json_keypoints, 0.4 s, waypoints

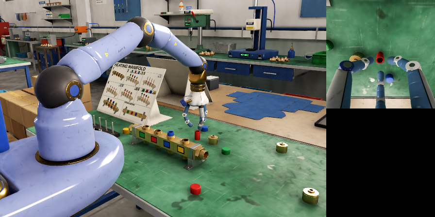R 665 42 69, 0 0 -100, 50 86 0, 37, tips 0 -27 146, 23 13 146, -23 13 147. Base. Camera -260 -666 506, 68 67 -30, 69 -72 -3
{"arm": {"points": [665.2, 41.5, 189.1, 650.5, 16.9, 69.0, 679.4, 66.5, 69.1], "thumb": [0.0, -26.9, 146.5], "index": [22.9, 13.2, 146.3], "middle": [-23.1, 13.4, 146.6]}, "base": [0.0, 0.0, 0.000]}

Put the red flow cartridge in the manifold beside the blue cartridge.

{"arm": {"points": [665.8, 40.1, 165.6, 654.2, 20.9, 45.6, 676.8, 59.8, 45.7], "thumb": [0.0, -19.5, 146.5], "index": [17.3, 10.4, 146.3], "middle": [-17.0, 10.2, 146.6]}, "base": [0.1, 0.1, 0.000]}
